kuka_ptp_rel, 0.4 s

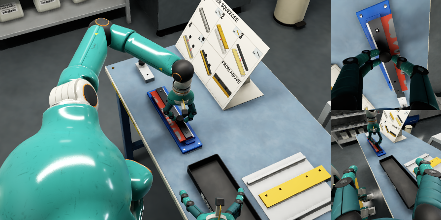R joints 30 32 -3 143 76 -82 80, 335 -46 242, 24 86 -45, 96 -26 2, 126, tips 0 -75 146, 12 74 147, -12 74 147. L joints 39 84 -36 122 -99 84 -141, 358 353 70, 0 1 -100, -99 14 0, 25, tips 0 21 145, 12 -22 147, -12 -18 146. Torso joints 472. Base. Camera 114 -440 1120, 15 62 -77, 97 -23 1

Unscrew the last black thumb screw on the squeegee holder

L: PTP_REL {A1 0.95, A2 0.02, A3 -1.07, A4 -0.15, A5 0.11, A6 0.15, A7 -19.63}
L: GRIP(27.4)
L: SET_thumb({thumb_x 0.0, thumb_y 1.4, thumb_z 0.1})
L: SET_middle({middle_x 0.0, middle_y -3.3, middle_z 1.1})
